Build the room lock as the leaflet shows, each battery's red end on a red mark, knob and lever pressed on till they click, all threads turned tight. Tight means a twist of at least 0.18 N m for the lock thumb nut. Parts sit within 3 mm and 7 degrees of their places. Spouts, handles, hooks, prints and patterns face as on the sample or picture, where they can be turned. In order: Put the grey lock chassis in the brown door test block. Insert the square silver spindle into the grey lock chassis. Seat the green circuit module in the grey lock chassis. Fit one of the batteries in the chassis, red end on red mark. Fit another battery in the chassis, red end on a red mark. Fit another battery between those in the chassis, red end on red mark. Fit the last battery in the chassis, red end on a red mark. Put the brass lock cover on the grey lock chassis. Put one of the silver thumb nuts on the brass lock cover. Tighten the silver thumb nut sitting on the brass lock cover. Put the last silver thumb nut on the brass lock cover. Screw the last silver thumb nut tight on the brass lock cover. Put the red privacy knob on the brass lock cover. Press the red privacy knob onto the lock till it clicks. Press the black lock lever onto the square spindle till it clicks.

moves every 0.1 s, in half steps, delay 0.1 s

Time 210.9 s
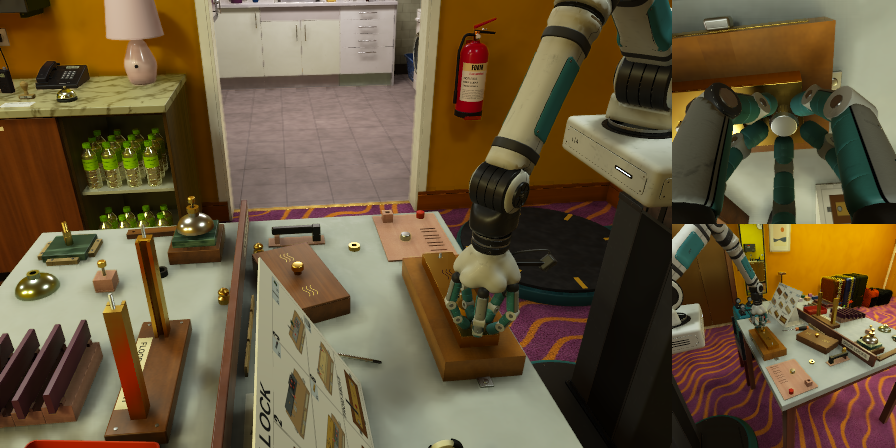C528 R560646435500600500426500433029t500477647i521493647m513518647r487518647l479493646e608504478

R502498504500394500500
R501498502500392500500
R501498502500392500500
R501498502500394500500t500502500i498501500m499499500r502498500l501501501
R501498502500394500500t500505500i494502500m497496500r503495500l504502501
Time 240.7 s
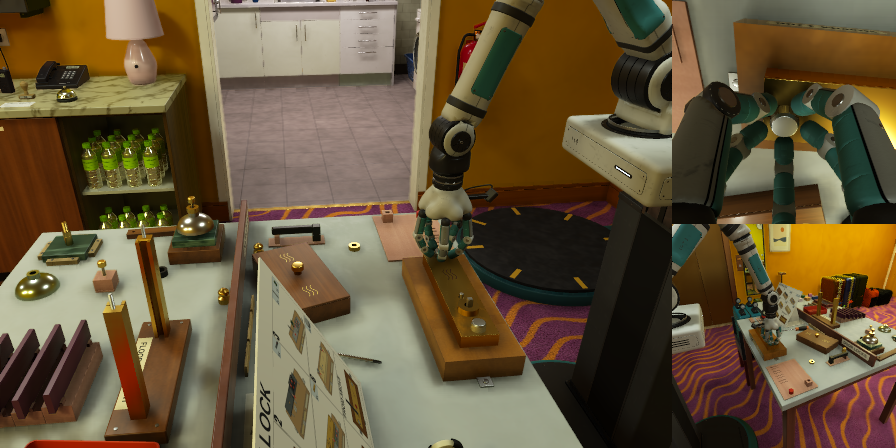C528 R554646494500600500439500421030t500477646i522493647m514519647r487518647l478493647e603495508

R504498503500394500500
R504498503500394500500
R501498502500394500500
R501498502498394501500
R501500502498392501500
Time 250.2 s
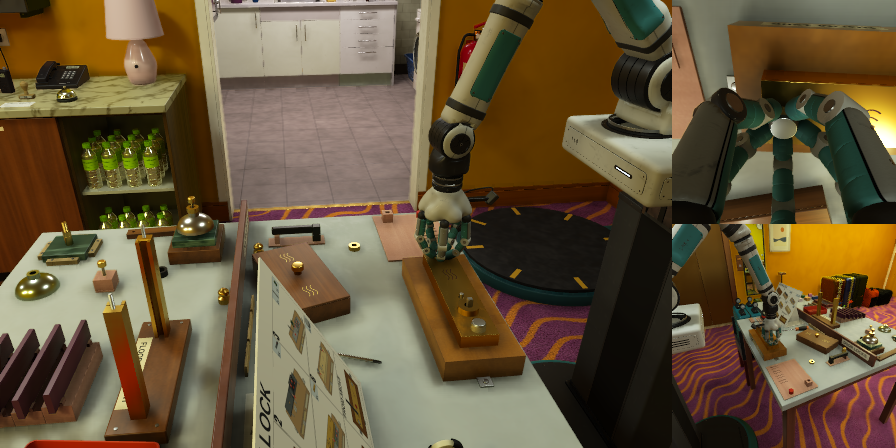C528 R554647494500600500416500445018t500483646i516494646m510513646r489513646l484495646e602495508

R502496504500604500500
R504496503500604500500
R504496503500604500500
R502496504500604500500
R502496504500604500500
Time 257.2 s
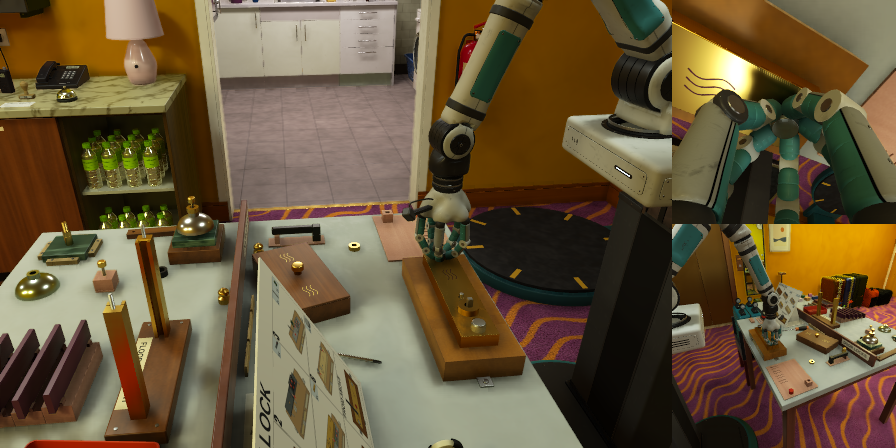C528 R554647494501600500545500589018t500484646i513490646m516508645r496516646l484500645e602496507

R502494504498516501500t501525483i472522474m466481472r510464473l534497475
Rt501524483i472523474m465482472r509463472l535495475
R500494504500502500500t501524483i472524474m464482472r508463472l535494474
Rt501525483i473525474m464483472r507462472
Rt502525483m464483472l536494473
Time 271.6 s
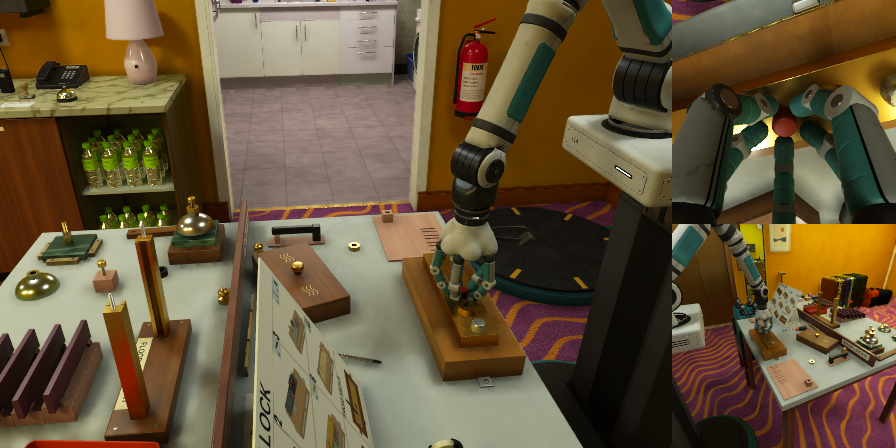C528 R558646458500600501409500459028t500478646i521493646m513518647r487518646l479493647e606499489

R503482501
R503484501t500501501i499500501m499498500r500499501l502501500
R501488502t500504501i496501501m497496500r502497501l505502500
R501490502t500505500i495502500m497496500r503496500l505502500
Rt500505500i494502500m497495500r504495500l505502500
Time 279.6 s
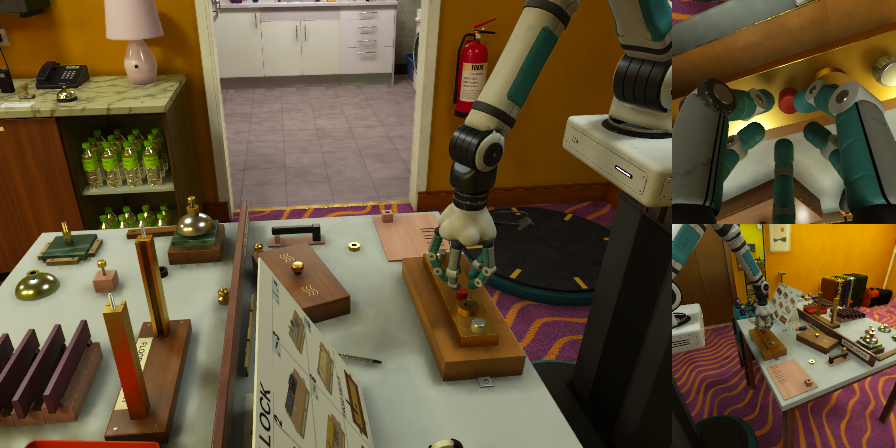C528 R556639460500600500408500460039t500472647i526492646m516522647r484522646l474492646e609495493

R440486575500508500500t500499500m501501500
R436490576500510500500
R435492579500510500500
R435494579501508502500
R435496579501508502500
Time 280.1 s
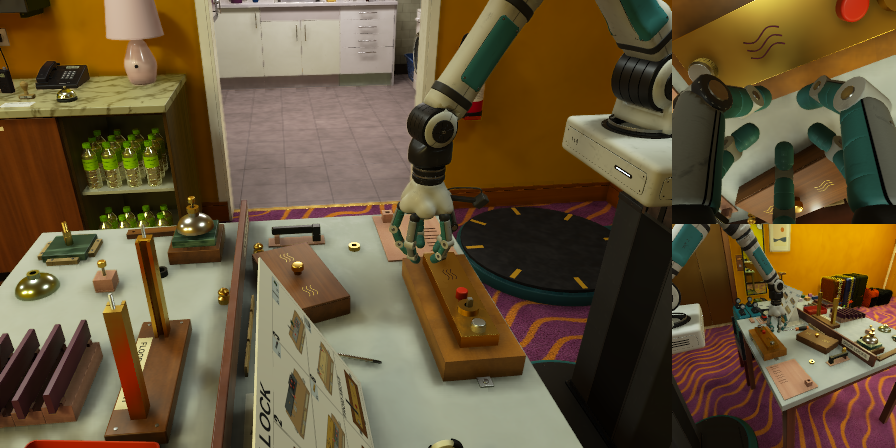C528 R538635481500600500405500468045t500470647i529491646m518524647r482525646l471490646e601497505

R435496579500508500500
R435498579500508500500
R435500579501508502500
R437502578503510501500
R435502579501510502500
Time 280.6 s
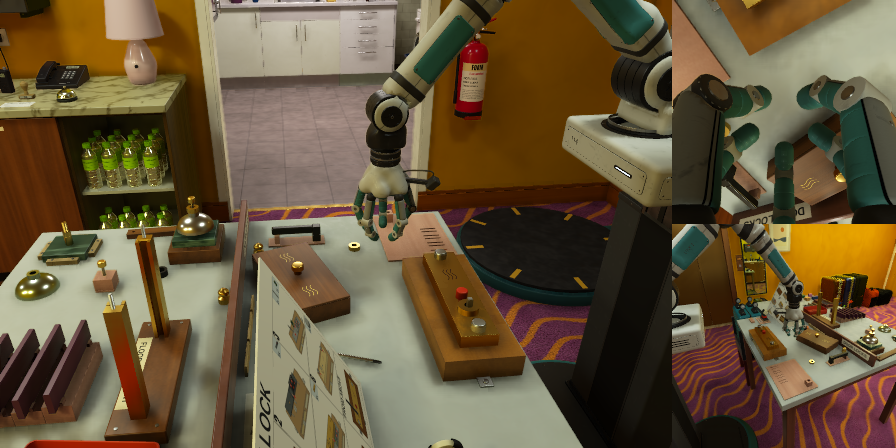C528 R522635500500600500403500474045t500470647i529491646m518524647r482525646l471490646e594502512

R435502579501508502500
R437504578500508500500
R437506578500508500500
R437510578501508502500
R438512575501508502500
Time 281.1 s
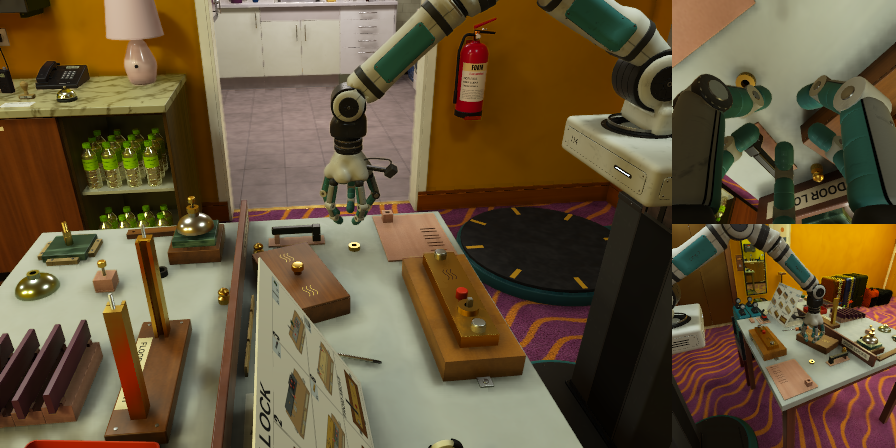C528 R504637521501600500402501482045t500470647i529491646m518524647r482525646l471490646e585512522

R444516568501508502500
R459520550501506502500
R477520531501504502500
R489510514
hold
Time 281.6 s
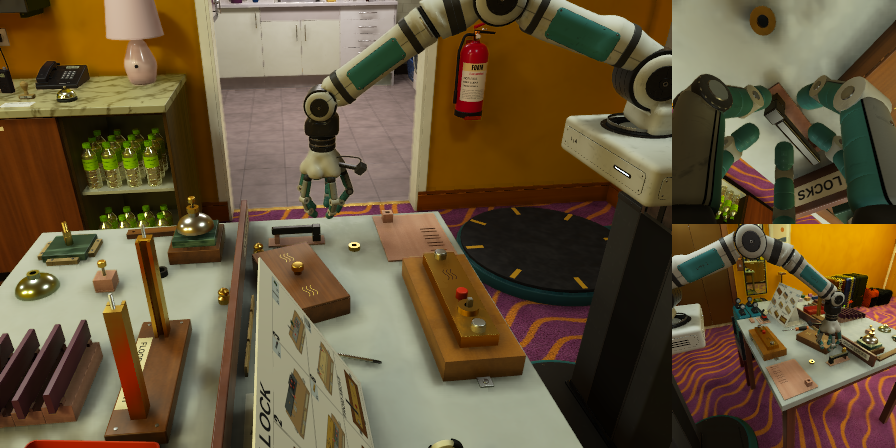C528 R491642537500600500401500488045t500470647i529491646m518524647r482525646l471490646e578526529

hold
R504498500500500500500
R503500501
R496510506
R491522513
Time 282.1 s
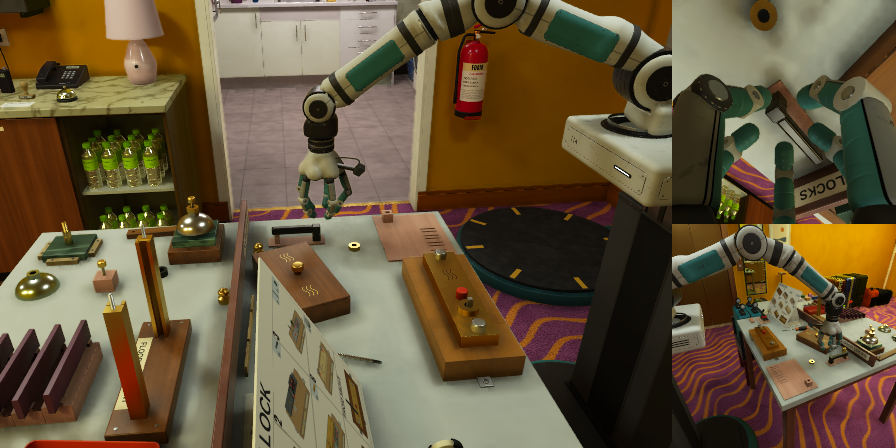C528 R490643537500600500401500488045t500470647i529491646m518524647r482525646l471490646e577528530

R484532523
R482532528
R488532521
R494528511
R500524504
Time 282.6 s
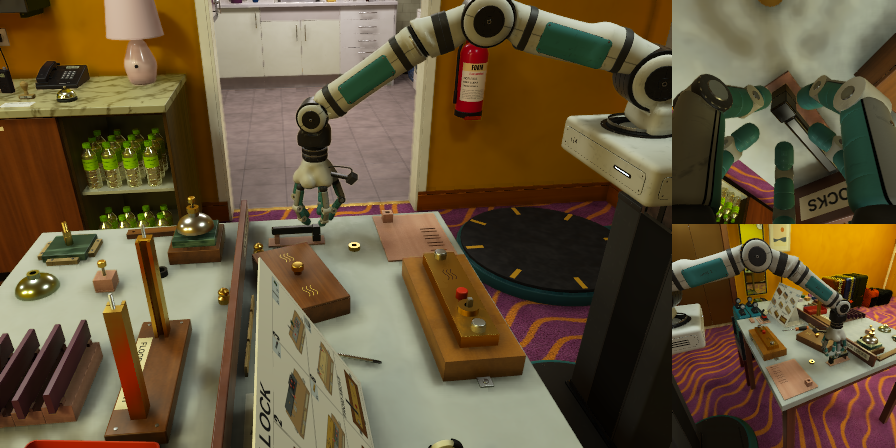C528 R486651543501600500401501488045t500470647i529491646m518524647r482525646l471490646e573538533

R501518502
R502518499
R502516499
hold
R503502501
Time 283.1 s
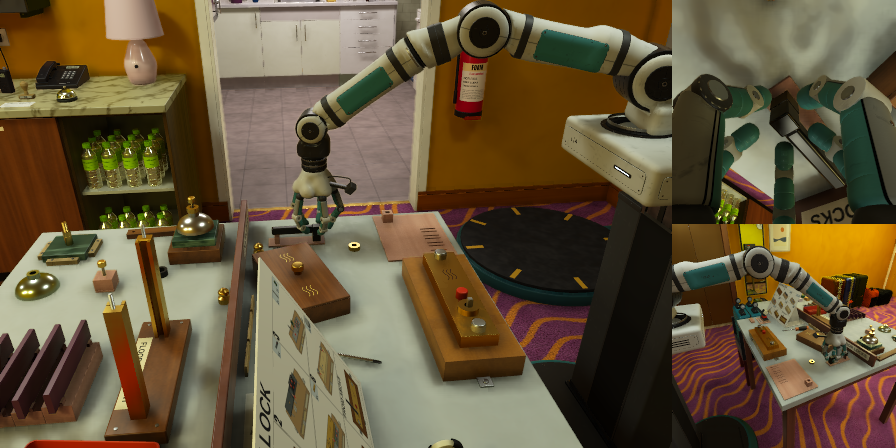C528 R486657543500600500401500488045t500470647i529491646m518524647r482525646l471490646e573541533

Rt500502500i499500500m499499500r500499500l501500500
Rt500505500i496501500m497496500r502496500l504501500
Rt500505500
Rt500505500i496501500m497496500r503496500l504502500
Rt500505500i495501500m497495500r503496500l504502500
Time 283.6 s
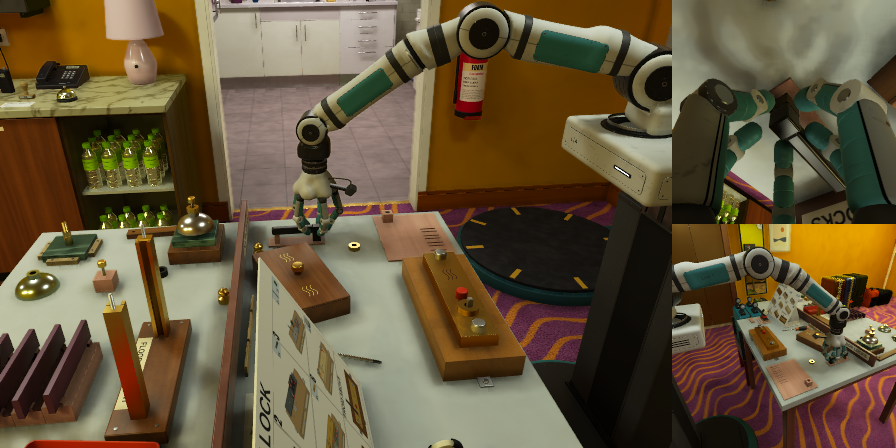C528 R486657543500600500401500488036t500475647i525492646m515521647r484521646l474491646e573541533

Rt500505500i496501500m497495500r503496500l504502500
Rt500505500i495502500m500500499r500501500l504501500
Rt500505500i495502500m500501499l504501500
Rt500505500i495502500l504501500
Rt500499500i495502500l504501500
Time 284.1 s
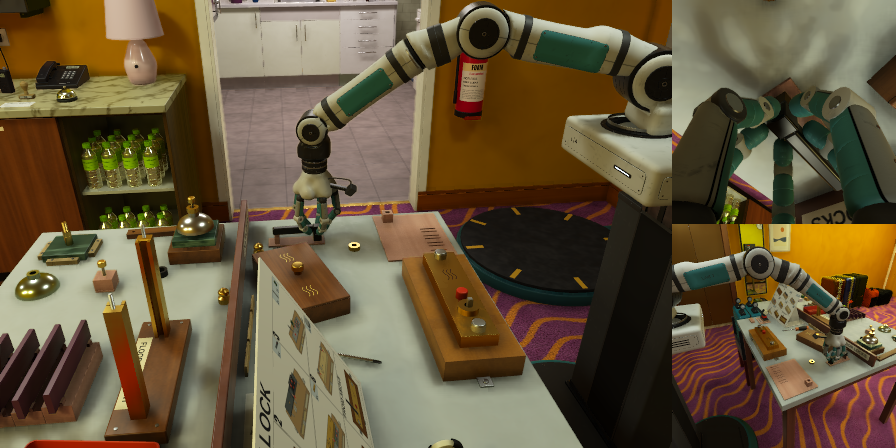C528 R486657543500600500401500488030t500482647i519494647m515520647r485520647l479493646e573541533

Ri495502500l504501500
Ri495502500l505501500
Rt500501500i499500500r501499500l501500500
Rt500509496i488503493m492490495r508490495l511503494
Rt500517491i478507485m486482488r514481488l521507486
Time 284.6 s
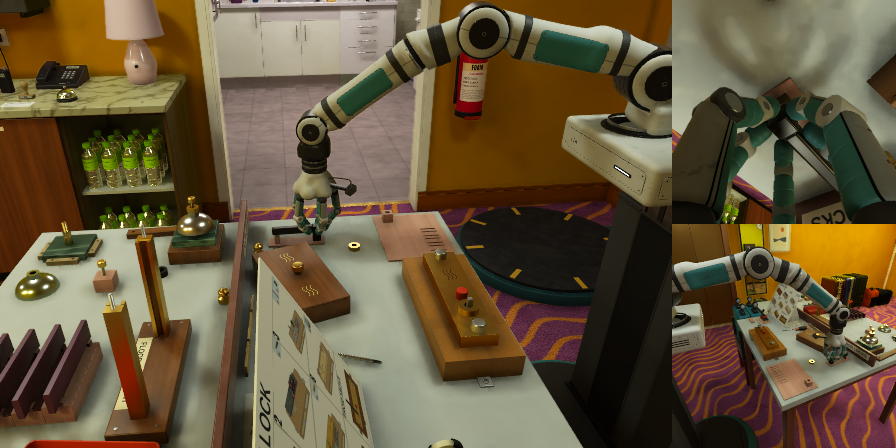C528 R486657543500600500401500488030t500482647i516495648m515520647r485521647l483494647e573541533

Rt500520488i471509478m483477482r518476482l528509480
R502494499m484479484r517479483
R502488499t500517489l527507481
R503478501i472507480m484481485l527506481
R503466501
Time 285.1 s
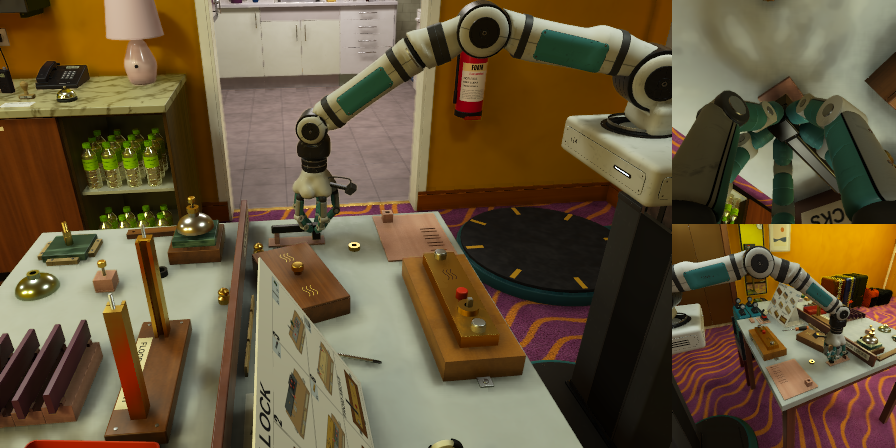C528 R486655543500600500401500488022t500486645i514497646m513516645r486517645l484496646e573540533

R503456501
R501454502
R501460502
R502476499i472506479r517481484l527505481
hold
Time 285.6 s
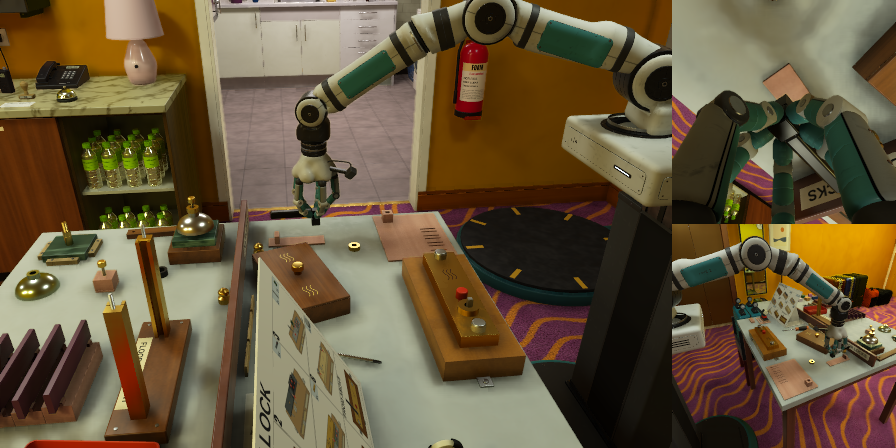C528 R486646543500600500401500488022t500486645i514497646m513516645r486517645l484496646e575534533

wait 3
Ri472505480m484482485l527504481
hold
hold
R514488487
R528478469
R542472447
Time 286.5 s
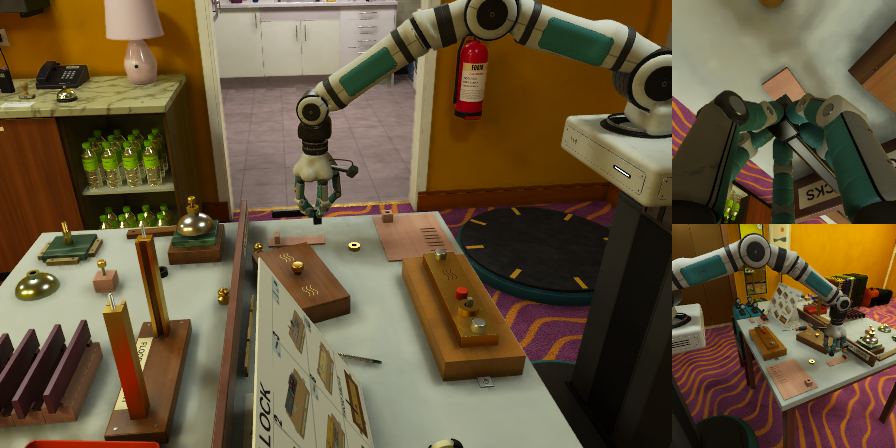C528 R488644540500600500401500489022t500486645i514497646m513516645r486517645l484496646e576529531

R554472432
R561470423i471504480r518482485l528503481
R564472419500502500500
R566474418
R566476420
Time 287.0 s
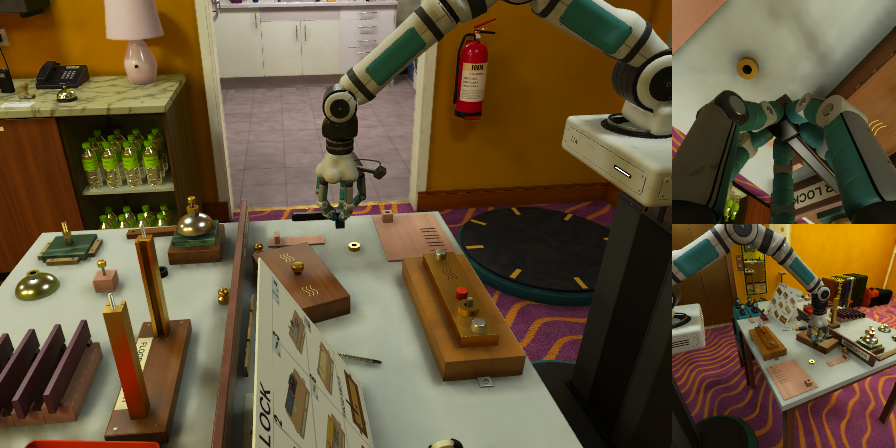C528 R504637519500600501401500489022t500485645i514496646m513516645r486517645l484495646e585512521

R565476421
R564478419
R564478419
R564478419
R566478420i471503480m483483486l528502481
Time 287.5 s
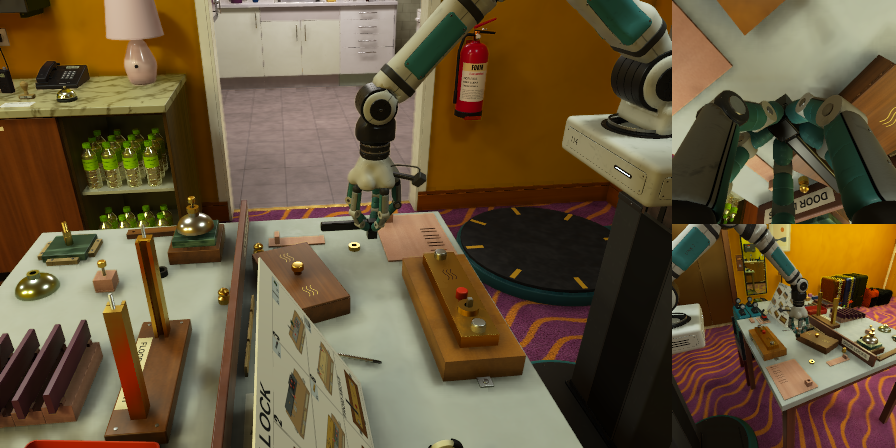C528 R521631497500600501401500489022t500485645i514496646m513516645r486517645l484495646e596500511

R566480420
R565480421
R565482421
R565482421
R564482419
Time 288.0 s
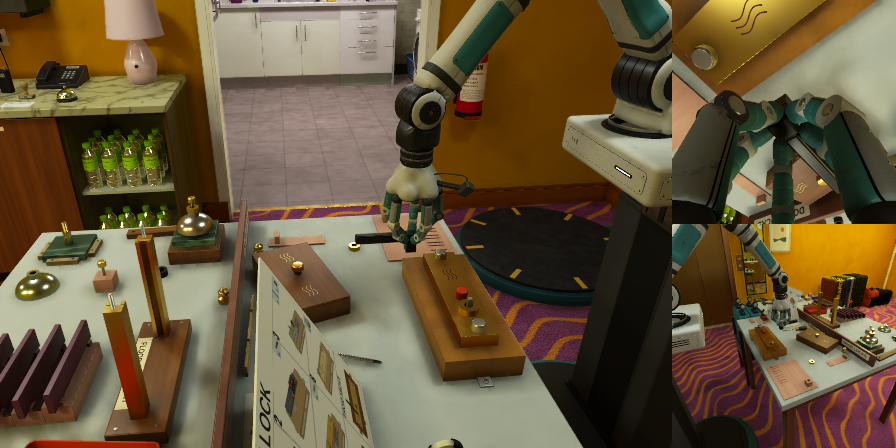C528 R537627476500600501401500489022t500485645i514496646m513516645r486517645l484495646e605494503

R564484419
R566488420
R565490421497502499500
R559494428
R545500446
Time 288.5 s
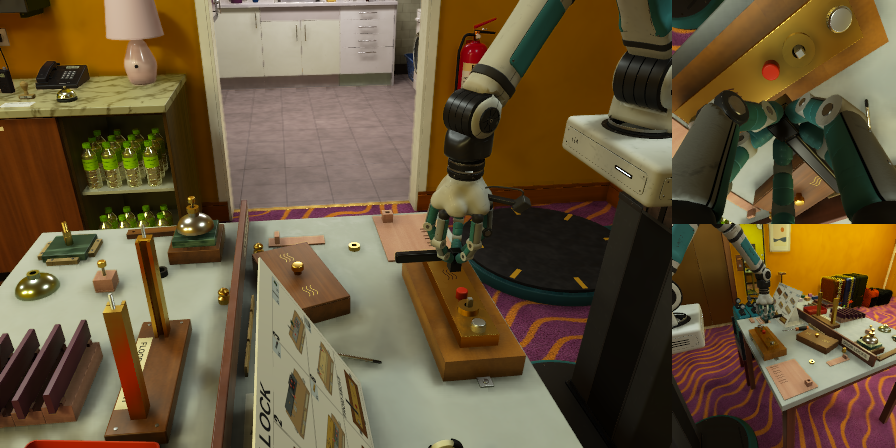C528 R556624452500600500400500490022t500485645i514496646m513516645r486517645l484495646e616490494

R530506464t500518488i471502479m483484486r519483485l528502480
R515506484
hold
hold
Rl528501481
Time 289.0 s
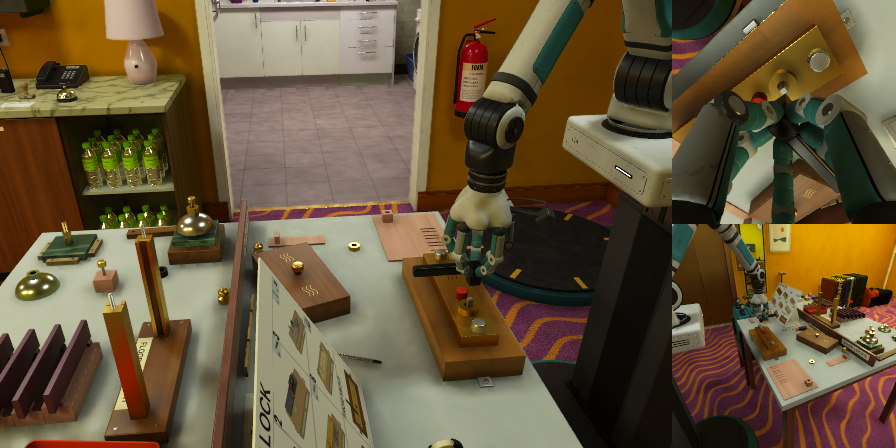C528 R559626447500600500400500490022t500485645i514496646m513516645r486517645l485495645e617491491

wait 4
R502496504
hold
hold
hold
R501512502
R501524502501500502500
R501530502i471501479m482485487r519484485l528500481
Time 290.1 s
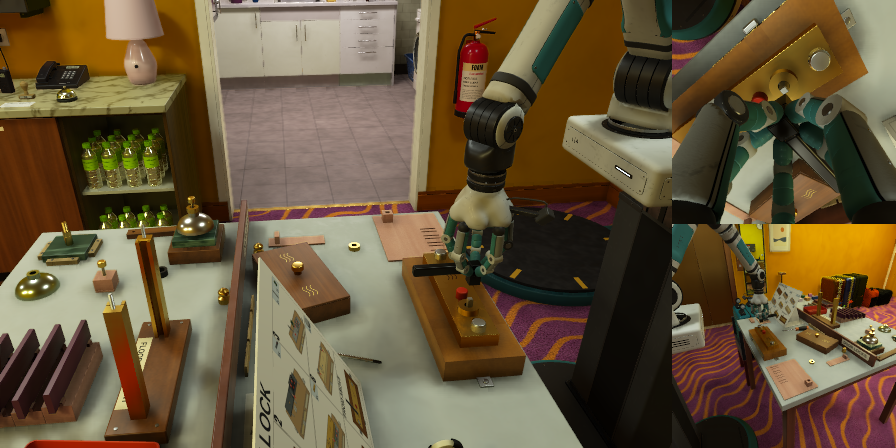C528 R559628448500600500400500490022t500485645i514496646m513516645r486517645l485495645e615492490

R503528501
R504524503
R501514502
R501510502
R502510504
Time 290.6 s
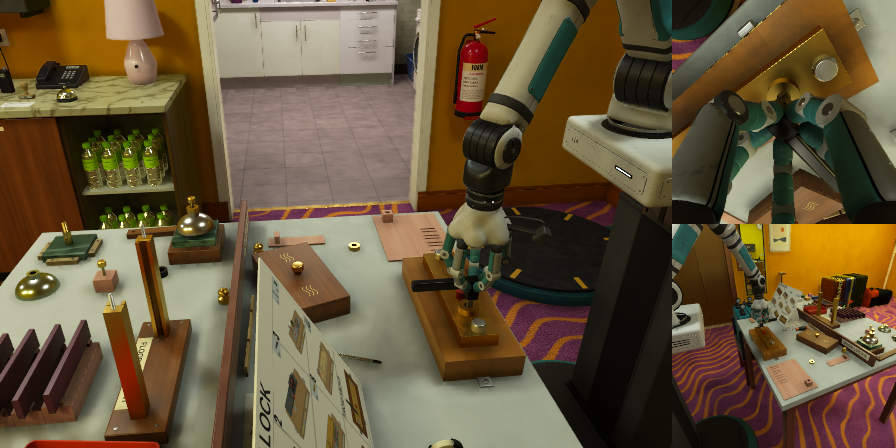C528 R559634447500600500400500490022t500485645i514496646m513516645r486517645l485495646e612495488

hold
hold
hold
R503504501t500527480i461506466m476476476r525475475l538504468
R503510501t500530476i458507459m474473470r527472469l542506461
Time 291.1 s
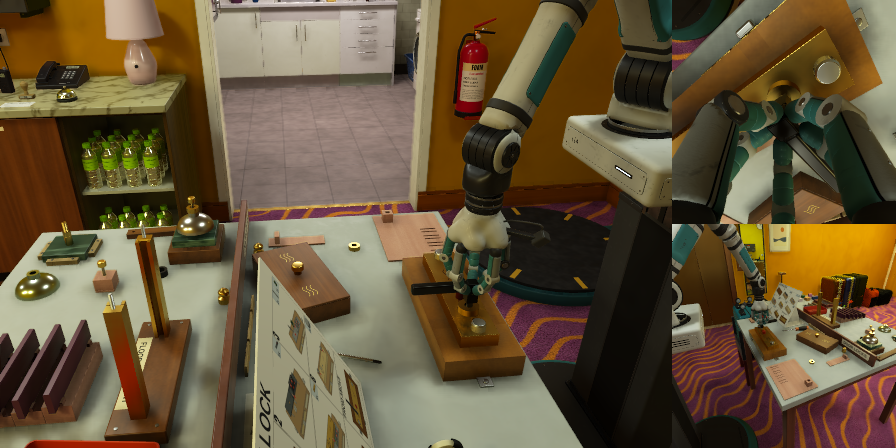C528 R559636447500600500400500490022t500485645i514496646m513516645r486517645l485495645e612495487

R501514502i457507459m474472470r528472468
R501514502
R502514504l542505461
R504514503t500529477m474473470
R504520503
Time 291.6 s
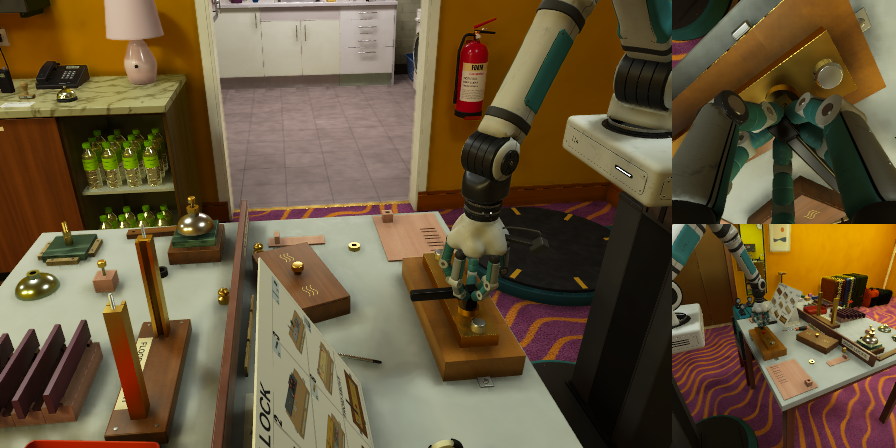C528 R559639447499600500400499490021t500486644i514496645m513515644r487516645l485495645e610497486

R504526503t500528478i460513461m476469467r525468467l539513463
hold
hold
Rl539510464
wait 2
R501516502
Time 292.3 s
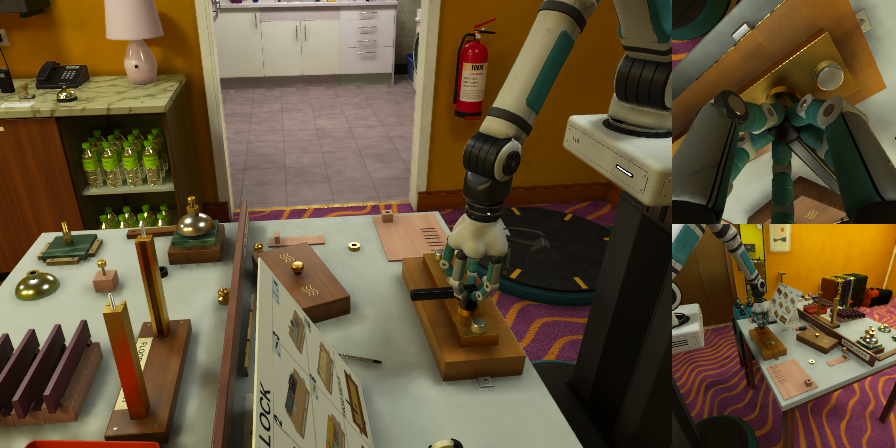C528 R559639447499600500400499490019t500487644i513498645m512515644r486515644l485497644e610497486

R501508502
R501500502
R501494502
hold
R499494503
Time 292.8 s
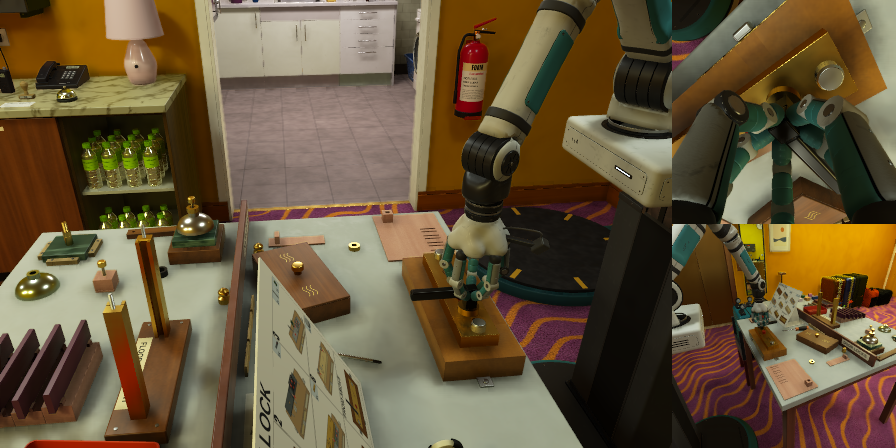C528 R559639447500600500400500490020t500487644i513498645m512515644r486515644l485497644e611497486

hold
R501494502
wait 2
R501498502t500521485i467509473m480475477r520475477l532508475
Rt500508496i487503493m493491494r508490494l512503493
Rt500499500i499500500m500500501r500500501l501500500
Ri500500499m501500500r500500499l500500499
Rt500500499i500500499m500500499r500500499l500500499
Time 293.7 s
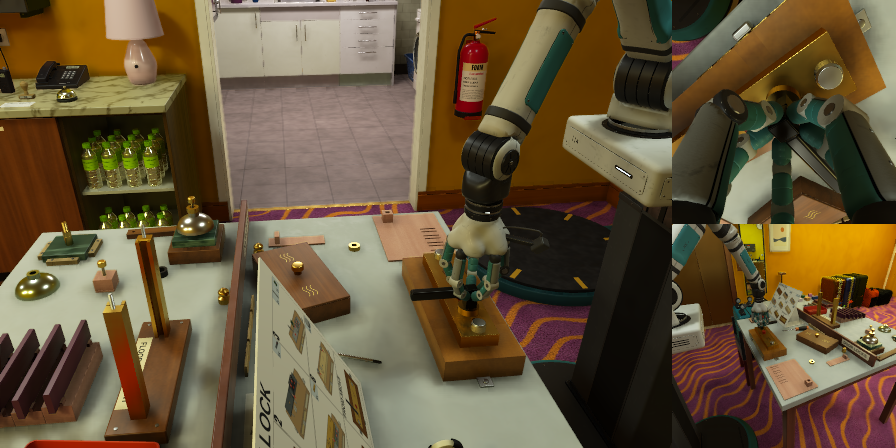C528 R559638447500600500400500490024t500484645i516497646m514516645r485517645l482496645e611497487

Rt500500499i500500499m500500499r500500499
Rt500498499i502500499m501502499r499502499l498500499
Rt500492500i508497500m504507500r497507500l492497500
Rt500488501i513495500m505511501r496510501l489496501
Rt500491502i510495501m504508502r497508502l492496502
R502494504m501503502r499503502
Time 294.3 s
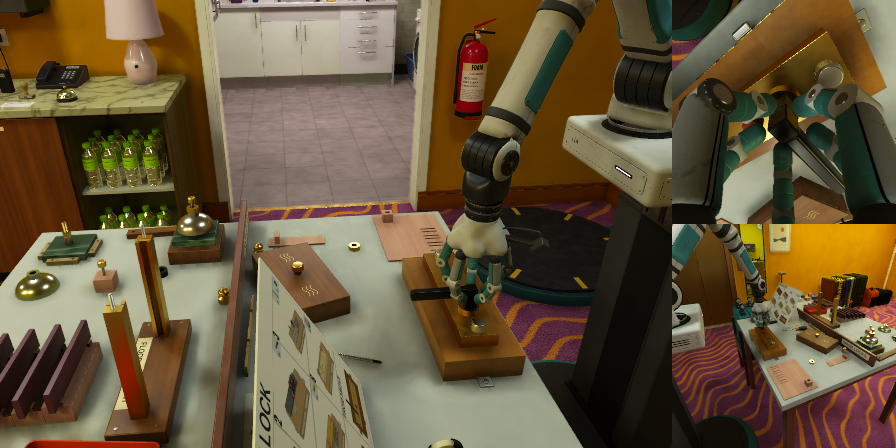C528 R559639447500600500400500490042t500474645i525493645m518524645r481524645l474493645e611497487

R502480504i501499501r501500501l499499501
R501464502t500495501i504498501m501502500r499502500l496498500
R503452501t500492501i507497501m503505500r497505500l493497500
R501446502t500490500i509497500m505508500r494507500l491497500
R494456505495502504500t500489500i510497500m506509500r494509500l490496500
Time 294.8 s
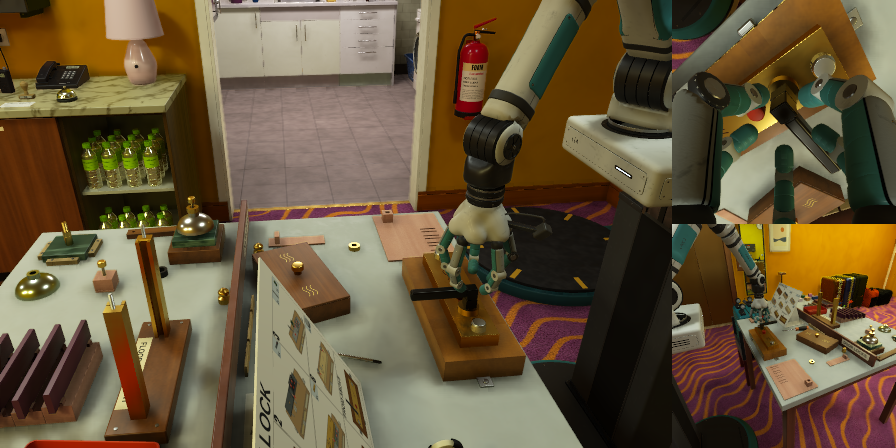C528 R559629447500600500400500490057t500464647i534489647m522530646r478530647l466489646e615492490

R483468506492504511500t500489500i511496500m507509500r493509500l489496500
R462470513482508524500t500491500i509497500m505507500r495507500l491497500
R443464520473512537500t500495500m503504500r497503500
R433450531469514548500r499501500
R431440537467514553500
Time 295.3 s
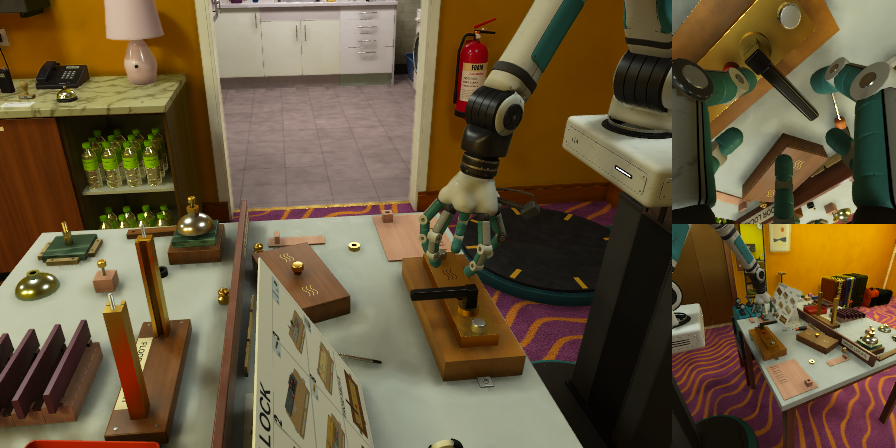C528 R548621450478596486403478499080t500452647i545485647m528539646r472539647l455485646e620487497

R443436538472512549500
R455438536477510540500
R462440538478510537500
R466434545479512541500
R472430549483512539500
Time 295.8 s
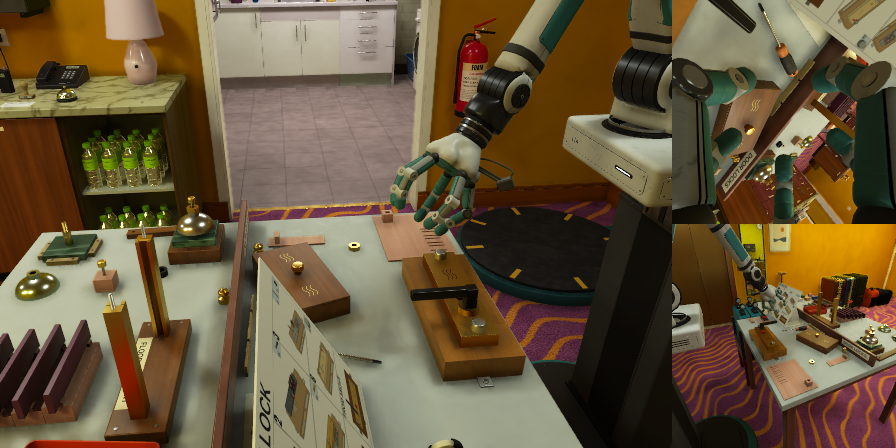C528 R534604459440574469420443519080t500452647i545485647m528539646r472539647l455485646e629480507

R483444539488508530500
R492464526491506519500
R497482512496504511500
hold
hold
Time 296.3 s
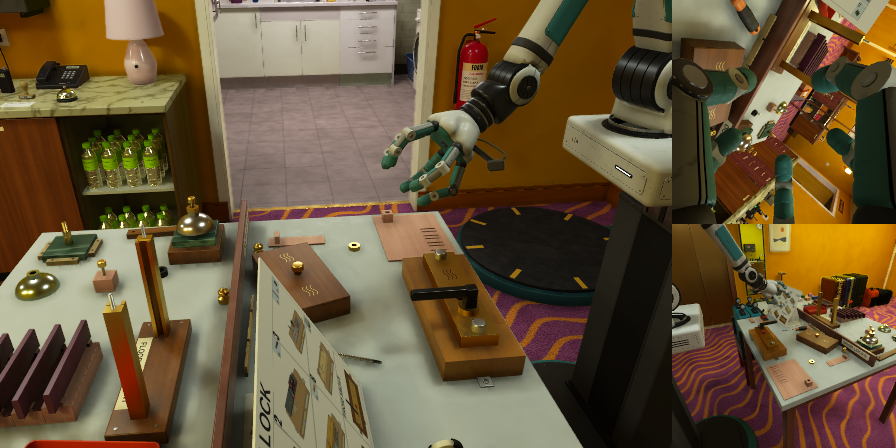C528 R530593466425557468434430528080t500452647i545485647m528539646r472539647l455485646e635478512

hold
hold
hold
hold
hold
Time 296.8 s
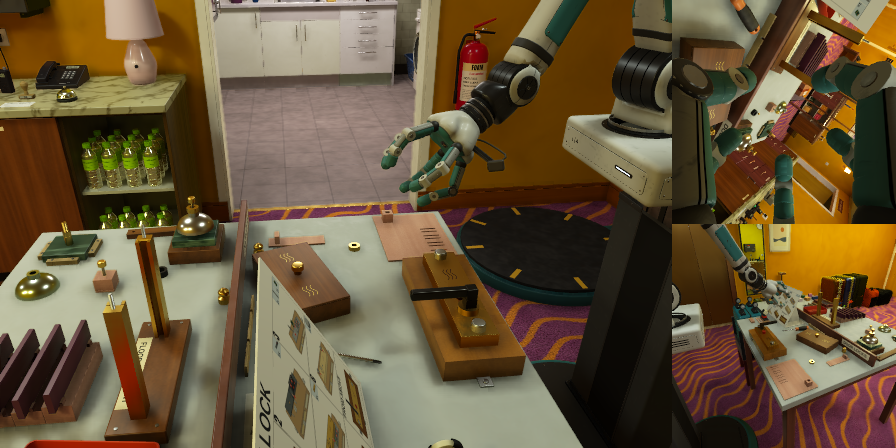C528 R530593466425558468434430528080t500452647i545485647m528539646r472539647l455485646e635478512

hold
hold
hold
hold
hold
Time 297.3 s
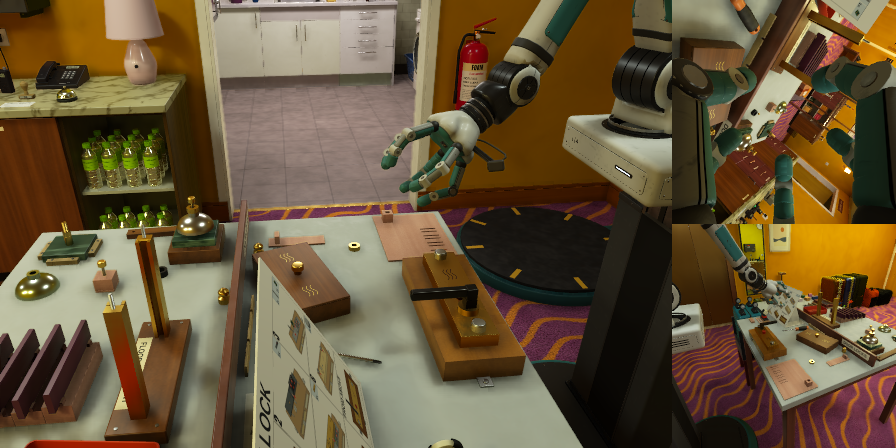C528 R530593466425558468434430528080t500452647i545485647m528539646r472539647l455485646e635478512

done
